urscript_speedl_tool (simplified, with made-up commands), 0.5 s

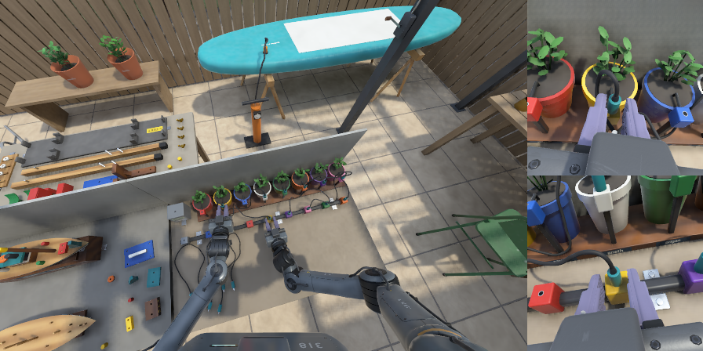R 35 895 151, -23 48 85, 97 1 25, 30. L -191 820 197, -11 47 87, 99 0 13, 22. Base. Head 0 66. Camera 954, 0 91 41, 100 0 0

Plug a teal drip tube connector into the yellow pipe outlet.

right: speedl(in_tool([0.000, 0.000, 0.000, 0.00, 0.00, 0.00]), a=5)
right: rq_move(174)
left: speedl(in_tool([0.062, 0.000, -0.017, -0.01, -0.06, -0.01]), a=5)
left: rq_move(196)
set_base([0.000, 0.000, 0.000])
set_head([0.00, 0.00])
